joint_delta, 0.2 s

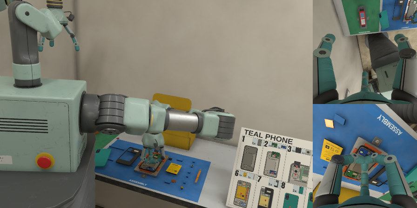R joints 49 78 -65 132 -138 102 134, 321 -368 47, 0 0 -100, 39 92 0, 0, tips 0 -6 132, 5 2 132, -5 2 132. L joints 135 11 -99 65 -101 137 -85, 466 46 495, 0 0 -100, 0 -100 0, 142, tips 0 82 147, 71 -41 147, -71 -41 147. Torso joints 355. Base. Camera -669 -278 666, 94 -9 -33, -7 -100 7

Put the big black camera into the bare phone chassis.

R516506507479521515465550t500461514i534522514m466522514 B500500500
